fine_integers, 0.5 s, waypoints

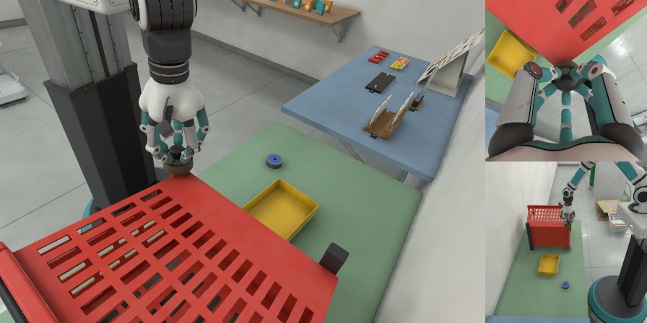R 484 -273 311, 0 0 -100, -94 35 0, 37, tips 0 -27 146, 25 -8 146, 16 21 147, -15 21 146, -25 -8 147. Base. Camera 758 -585 658, -29 68 -67, 88 47 9
48419,-27283,31070,17904,-25809,-28,3652,0,-2656,14627,2481,-811,14624,1558,2139,14651,-1506,2090,14603,-2498,-790,14654,0,0,0

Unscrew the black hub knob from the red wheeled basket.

48419,-27283,30870,18369,-25468,-46,2840,0,-2306,14627,2131,-711,14624,1308,1789,14651,-1356,1840,14603,-2048,-690,14654,-15,12,1
